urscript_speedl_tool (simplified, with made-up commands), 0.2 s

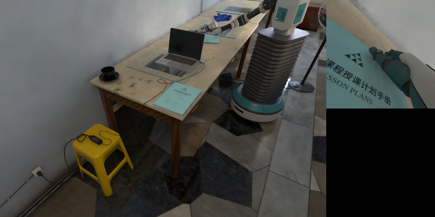R 359 818 2174, -38 92 6, -91 -39 15, 18, tips 69 88 87, 30 118 116, 6 124 124, -20 117 118, -43 99 102. Base. Camera 1579, -1 65 76, 100 2 0

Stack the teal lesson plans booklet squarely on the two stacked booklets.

speedl(in_tool([0.086, -0.153, -0.064, 0.00, 0.00, 0.00]), a=5)
rq_move(218)
set_thumb([0.000, 0.000, 0.000])
set_index([0.002, -0.008, 0.002])
set_middle([0.001, -0.005, -0.003])
set_ring([0.000, 0.000, 0.000])
set_little([0.000, 0.000, 0.000])
set_base([0.000, 0.000, 0.00])
